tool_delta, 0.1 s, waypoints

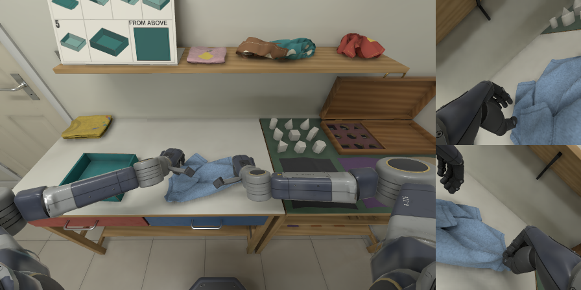R 73 567 393, -3 97 24, -11 -24 96, 0, tips 12 38 124, 18 48 125, 3 48 126, -13 47 122, -27 49 109. L -154 563 419, 2 98 20, -11 20 -97, 27, tips 15 -26 124, 21 -68 126, 4 -68 125, -13 -69 121, -27 -70 109. Base. Head 0 46. Camera 1446, 0 72 70, 100 0 0

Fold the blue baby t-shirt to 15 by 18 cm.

R500500500499500501500t505522491i502488495m501493497r500500500l500500500 L514449510492501503501t500501500i500501500m500501500r500500500l500500500 B500500500 E500499
